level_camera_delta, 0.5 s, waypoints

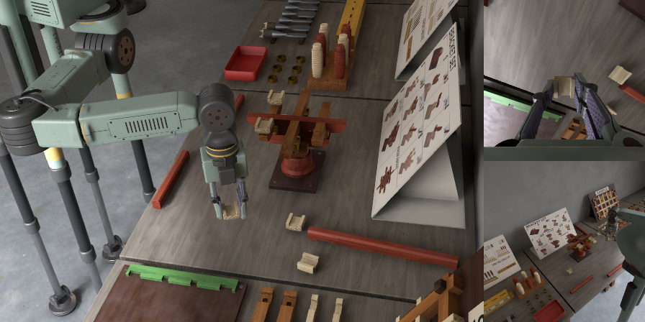R -96 851 947, 0 100 0, 99 0 16, 33. Base. Camera 939, -5 61 79, 100 8 0

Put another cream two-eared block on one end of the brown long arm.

R568396557500527500467
